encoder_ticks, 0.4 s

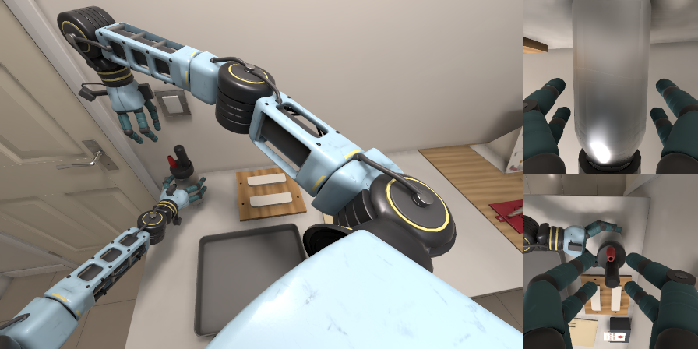R joints 99 12 -81 38 -94 104 -116, 619 -156 325, -1 -1 -100, 80 -60 0, 32, tips 19 -24 131, 19 24 131, -19 24 131, -19 -24 131. L joints 62 0 -100 57 -31 -10 16, 593 -186 97, 58 -74 -35, 79 62 0, 96, tips 19 56 131, 19 -56 131, -19 -56 131, -19 56 131. Torso joints 803. Base. Head -47 49. Camera 109 -58 640, 45 -48 -76, -73 -68 0
3172,2179,1131,2485,983,3231,725,32,19,-24,131,19,24,131,-19,24,131,-19,-24,131,2758,2053,912,2692,1692,1934,2231,96,19,56,131,19,-56,131,-19,-56,131,-19,56,131,803,0,0,2048,1516,2606

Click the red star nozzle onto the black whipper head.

3172,2179,1130,2486,982,3231,726,32,19,-24,131,19,24,131,-19,24,131,-19,-25,131,2793,2117,872,2806,1735,1884,2225,97,19,56,131,19,-57,131,-19,-57,131,-19,57,131,803,0,0,2048,1516,2606
